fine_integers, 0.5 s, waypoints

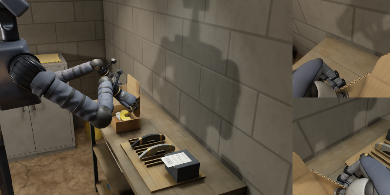R 609 -51 166, 50 41 -77, 49 -86 -15, 0, tips 15 41 124, 21 54 125, 4 54 125, -13 51 122, -27 51 109. L 649 217 166, 25 -46 -85, -71 -69 16, 0, tips 15 -39 124, 21 -52 125, 4 -53 125, -13 -50 122, -28 -49 110. Base. Camera -76 -1377 809, 46 81 -37, 87 -50 0
60900,-5088,16634,-26243,-6200,-8801,0,1524,4072,12430,2119,5400,12471,429,5423,12539,-1304,5094,12182,-2744,5142,10894,64912,21713,16581,25363,-10082,5954,0,1478,-3898,12399,2093,-5194,12548,377,-5335,12468,-1252,-4977,12212,-2757,-4920,10963,0,0,0

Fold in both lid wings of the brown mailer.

60350,-3073,16467,-27136,-1214,-9905,88,1718,5856,11690,1992,4619,12185,396,4960,12241,-1205,4732,12082,-2750,5136,10894,63724,19839,16506,26778,-5139,6887,55,1639,-5523,11788,2011,-4260,12171,406,-4980,12303,-1160,-4523,12011,-2748,-4917,10963,1,0,11
